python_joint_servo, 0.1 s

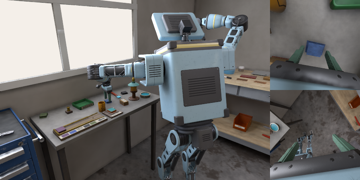R joints 3 138 34 101 138 -91 33, 398 -312 416, 0 0 -100, 0 -100 0, 110. L joints 102 74 -102 96 -93 72 -49, 438 478 31, 0 -1 -100, 95 32 0, 68. Torso joints 472. Base. Camera -920 588 584, 91 -24 -34, -26 -97 -3
right.servo_j([0.054, 2.414, 0.600, 1.761, 2.402, -1.584, 0.571])
right.gripper.move(0.110)
left.servo_j([1.773, 1.296, -1.776, 1.678, -1.630, 1.263, -0.856])
left.gripper.move(0.068)
torso.move(0.472)
base.move(0.000, 0.000, 0.000)

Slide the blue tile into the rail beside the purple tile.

left.servo_j([1.754, 1.290, -1.780, 1.670, -1.636, 1.240, -0.857])
